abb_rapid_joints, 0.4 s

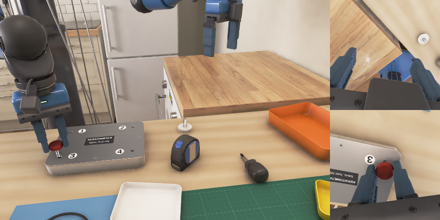R joints -1 9 90 0 -100 -165, 495 -210 73, 0 0 -100, -24 -97 0, 29. L joints 3 29 86 0 -115 -3, 589 246 205, 0 0 -100, 0 -100 0, 94. Torso joints 817. Base. Camera 983 -314 371, -67 58 -47, 67 74 -4
T_ROB_R: MoveAbsJ [-0.9,9.4,90.2,-0.2,-99.6,-165.5], vmax, fine, tool0;
T_ROB_R: g_MoveTo 28.9;
T_ROB_L: MoveAbsJ [3.4,28.5,86.1,0.0,-114.6,-3.4], vmax, fine, tool0;
T_ROB_L: g_MoveTo 94.0;
Set_torso [817.4];
Set_base [0.0,0.0,0.0];

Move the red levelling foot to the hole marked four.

T_ROB_R: MoveAbsJ [-0.9,9.3,90.7,-0.2,-100.0,-167.5], vmax, fine, tool0;
T_ROB_R: g_MoveTo 23.0;
